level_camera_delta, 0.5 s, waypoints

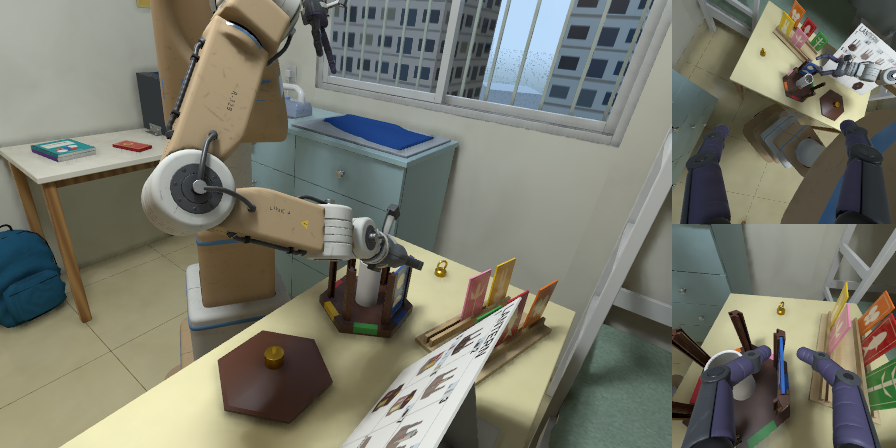R 176 425 692, 54 54 64, 78 -4 -62, 29, tips 0 -23 146, 0 23 146. L -18 76 1057, 30 87 -39, -24 -33 -91, 126, tips 0 75 146, 0 -74 147. Base. Camera 597, 3 45 89, 100 -7 0

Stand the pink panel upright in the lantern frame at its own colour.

R566473493495516505501t500500499i500500500 L500500500500500500500 B500500500
